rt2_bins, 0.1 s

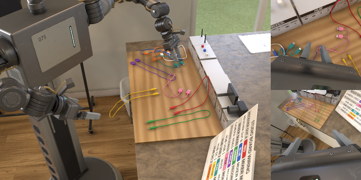R 430 -147 357, 5 75 -66, 100 -6 0, 110. L 323 626 132, 44 6 -90, 13 -99 0, 33. Base. Camera 1078 -603 1028, -52 59 -62, 77 63 -6

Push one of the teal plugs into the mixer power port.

0 128 128 128 128 128 128 0 117 149 124 128 137 106 179 128 128 128
